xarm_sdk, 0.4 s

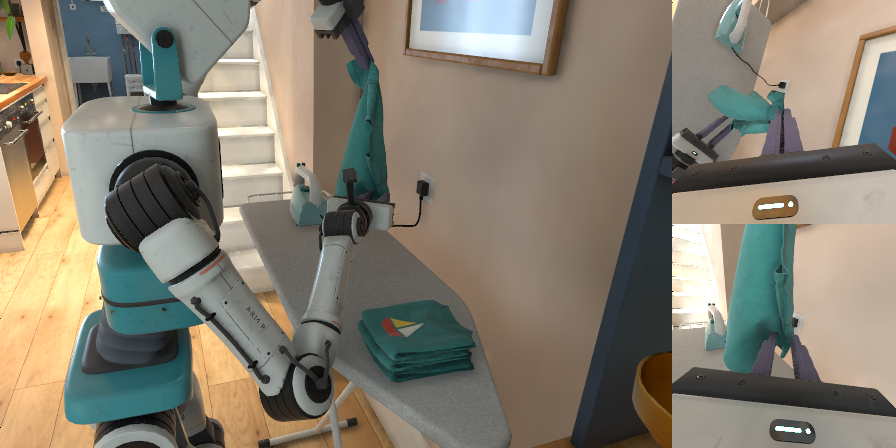R 506 121 1068, 60 80 -10, 80 -60 0, 27. L 484 176 1359, 56 37 -74, 62 41 67, 3. Base. Camera 85 -860 1434, 29 88 -38, 95 -30 2
right.set_servo_cartesian([505.5, 120.5, 1067.5, -177.8, -84.3, 51.0])
right.set_gripper_position(180)
left.set_servo_cartesian([484.1, 176.3, 1358.6, 138.1, -0.3, 123.2])
left.set_gripper_position(19)
base.move(0.0, 0.0, 0.0)

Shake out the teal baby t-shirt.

right.set_servo_cartesian([500.7, 116.2, 1081.0, -177.6, -84.3, 50.8])
left.set_servo_cartesian([483.8, 176.1, 1359.1, 138.1, -0.2, 123.3])
left.set_gripper_position(7)
